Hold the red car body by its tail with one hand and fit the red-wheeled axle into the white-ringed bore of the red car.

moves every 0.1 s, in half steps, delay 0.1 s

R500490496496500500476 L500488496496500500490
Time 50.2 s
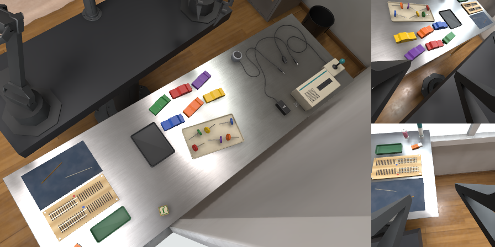C569 R384711273528581448426484435066 L554706432481573434402491518066

R508490499496498500500 L499492492496502500500
R518492502496496500500 L501496486498506498500
R545498510496490500500 L502510472498512496500
R576504518498482498500 L502522458500520494500
R604514523500474498500 L499532442500528494500
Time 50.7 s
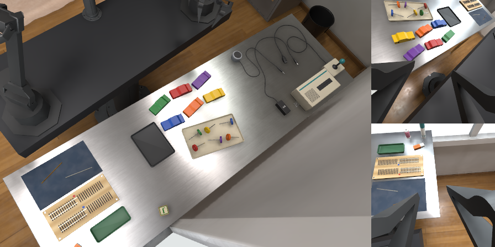C569 R387712274530581449427484433042 L554708430479574436403493523056

R627520528502468496500 L498540430499534492500
R637526531502466496500 L496546422499538492500
R643526532502464496500 L497552420499540492500
R645526532502464496500 L495554420499542492500
R645524532501464494500 L495556420501542492500
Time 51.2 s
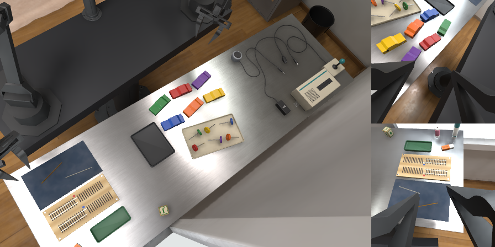C569 R412717279542581459443488419042 L553721418468577445413498548056

R647524530501464494500 L493556420501544492500
R647524530501464494500 L491556418501544490500
R649522532500464494500 L493556418501544490500
R649518532499464492500 L491554416501544490500
R651512528497464490500 L489554417501544490500
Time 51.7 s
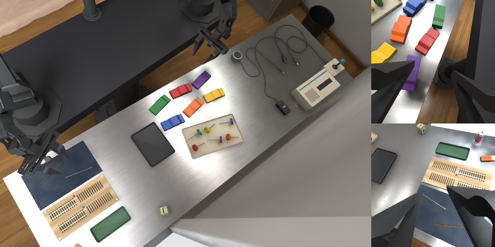C569 R440724287552581473465492407042 L552735405459582460431501573056

R651510526499466490500 L487556419501544490500
R653510525499464492500 L486554423499538490500
R655512527499464492500 L484548429497530492500
R655512529499462490500 L485536439496520494500
R655512529499464490500 L486522451
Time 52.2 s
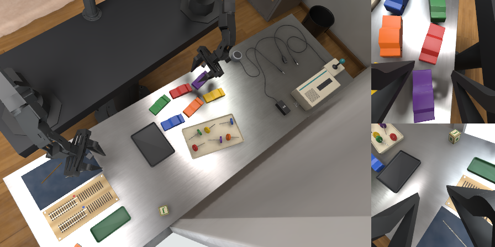C569 R468730293560579489489494401042 L550748392455586474452502588056

R655512531501464490500 L489506463
R657510533501464490500
R657510535501464490500
R656510537501464490500
R654510539501462490500
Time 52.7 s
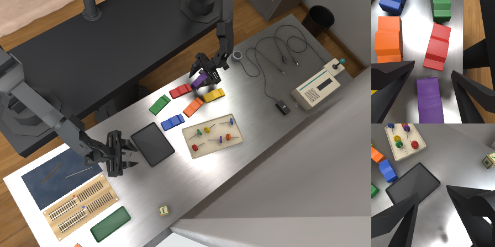C569 R496735300563577506513496401042 L549752388455586475454502589056

R654510537501462490500
R652510538503462490500
R650508538503464490500
R648508540503464492500
R646508540501466492500
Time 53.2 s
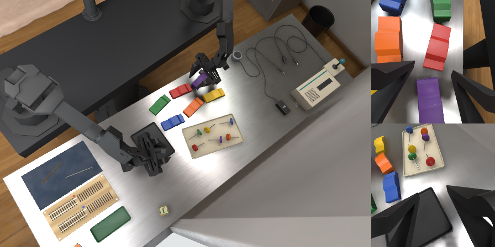C569 R524742307562575524537499407042 L549752388455586475455502589056

R634510539501470492500
R619512534499478492500
R593510528499486492500
R568504520
R543492512500496494500
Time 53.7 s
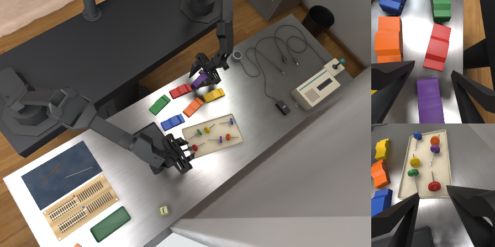C569 R546749313559573535551499414042 L549752388455586475455502589056

R527482506
hold
hold
hold
R512486505498502496500 L493492487496500498500
R515498507498504498500 L489504487498500496500
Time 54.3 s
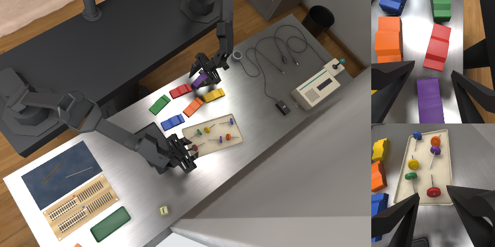C569 R549751314558573536552500415042 L549752388455586475455502589056

R519516512496506498500 L481518488
R522526518496506498500 L477530488500502496500
R526528520 L477536492
R526526520 L480538496500502498500
R523516514 L484530495
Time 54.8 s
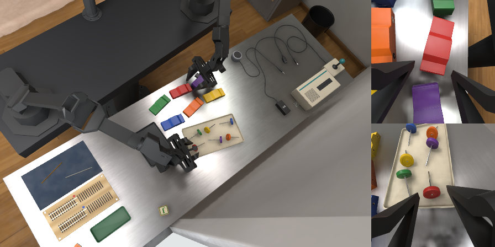C569 R551758316558575532549499413042 L546759387457587477455502589056

R523500508 L488522495
R520486504497500492500
L494502497
hold
hold
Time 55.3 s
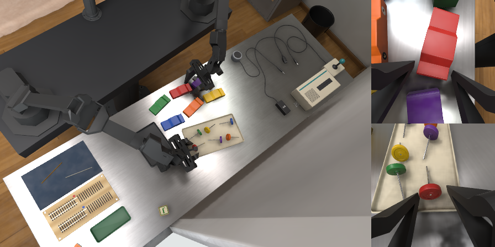C569 R552763317558575532549499413042 L545764387458588477455501589056

hold
R514472505499498492460 L494492497498502500460
R514472505499498492460 L494492497498502502460
R514472505499498492463 L494492497498502500460
hold
R512464501 L498482494496500500500
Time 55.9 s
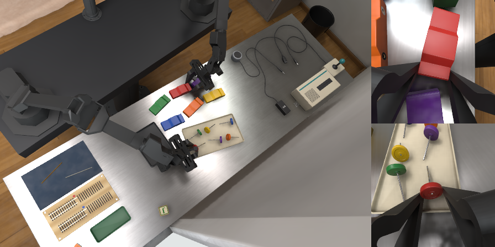C569 R552763317558575532549499413028 L545764387457588477455501589040

R508450495498500494500 L501464490494500500500
R501430492500502494500 L507440487492498501500
R497404486 L511412485
R489378483501508492500 L516390475488492503500
R480362480505512492500 L519386466488486505500
R468366479513520493500 L518402454489478507500
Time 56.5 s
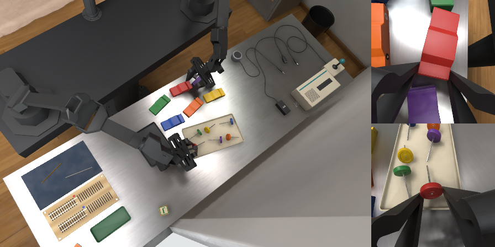C569 R550759317557575533549501413028 L545759387457588478455500589040

R456380482522526494500 L515422443489470511500
R447392484528534496500 L510440431489464513500
R443400487530538496500 L507450421487458517500
R441406491532538495500 L507462417489454517500
R446410497534538495500 L505470417492454519500
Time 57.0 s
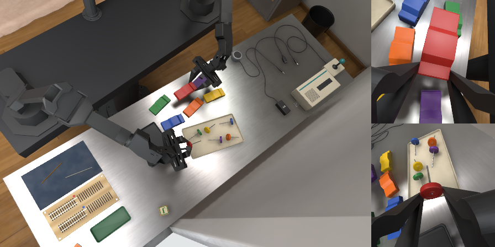C569 R541745315561572534534515407028 L547749379456584468438498579040

R450418502534538497500 L505470417492454519500
R455422510534538497500 L501466416492454519500
R459428515534538497500 L499464416489456517500
R461430519534538497500 L497462418489456517500
R466434523534538497500 L495462418489456517500
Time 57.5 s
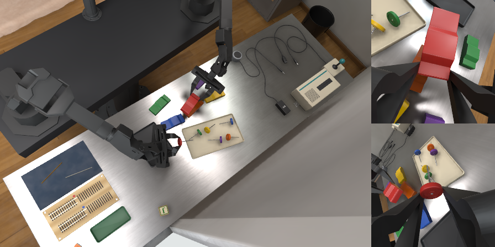C569 R531737317567566534509538408028 L549747366459579453417490555040

R470438527534536499500 L497462418490456519500
R475442534534536499500 L500462422489458517500
R482448544534536499500 L502462426491462515500
R486452551532534497500 L503464436491468511500
R490456553532534497500 L500464450491478509500
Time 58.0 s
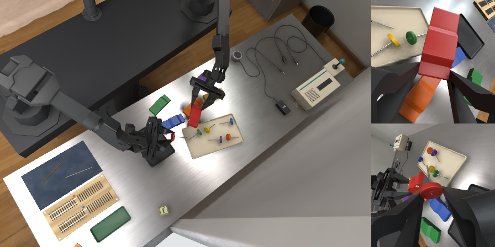C569 R524732322573561531485559421028 L549746353467573441406480528040

R495464555530532498500 L497466464490486505500
R501476556526528498500 L496468474
R507492558520520498500 L497466482
R515504557512512499500 L497464486
R518504551 L499464488
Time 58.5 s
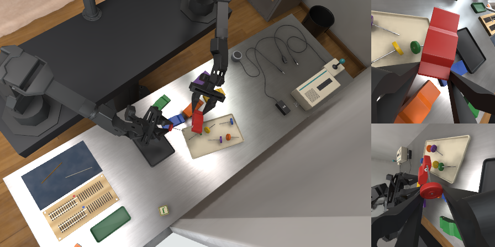C569 R523732331577558527468572438028 L550745348471572437404477518040

R523498538504504496500
R520494524501502494500
R515488513
hold
hold
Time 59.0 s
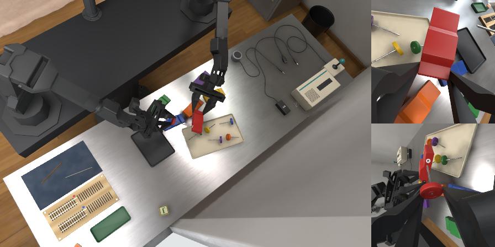C569 R526734338578556527467574441028 L550745348471572437404477518040

hold
R512488505500498496500
R517490507502496498500
R525494508
R531492507502494498500
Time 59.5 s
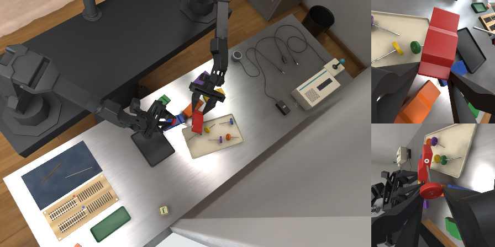C569 R526736338578557527466574442028 L550745348471572437404477518040

R531492505502494498500
R529490506
R523486506
R518482504
hold
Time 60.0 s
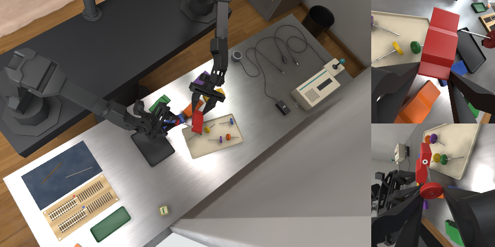C569 R530738338576558530467574442028 L550745348471572437404477518040

R512478505
hold
hold
R514474505500498494500
R518472502499498492500
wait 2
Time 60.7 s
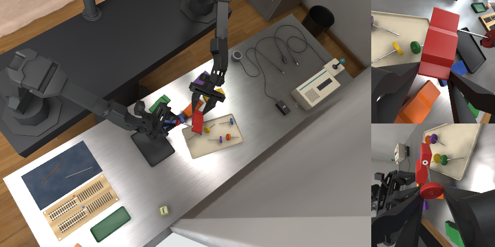C569 R530738338576557530467574441028 L550745348471572437404477518040

R512474503
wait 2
R512476497500500494500
R513476493
R515476491501502494500
R517478491
R519478488
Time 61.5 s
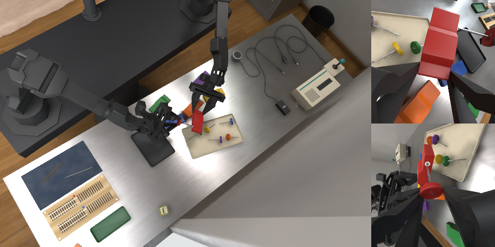C569 R531737338577557530468574441028 L550745348471572437404477518040

R521478490
R520478494500500496500
R520478498
R516478501
R514480501500500494500
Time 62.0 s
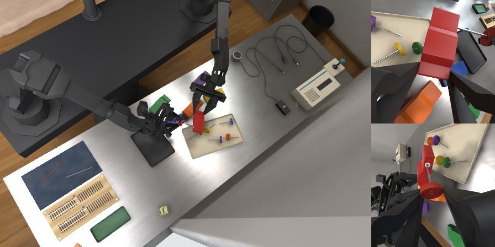C569 R533738338576557530468574442028 L551745348471572437404477517040

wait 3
R512478495
R511480491500502494500
R511480487
hold
hold
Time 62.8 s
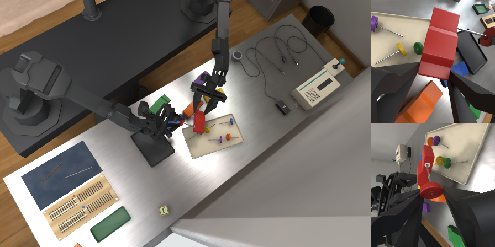C569 R534738338577557530468575442028 L552745348471572437404477517040

R511478485
hold
R511478483
hold
R510478481
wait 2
R510478481
hold
R510478479
hold
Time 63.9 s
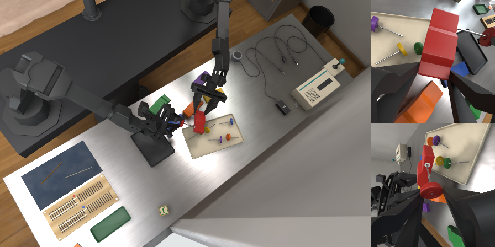C569 R534738338576557531468575442028 L552745348471572437404477517040

hold
R504470482
R499466484497502492500
R495464486
R493462485
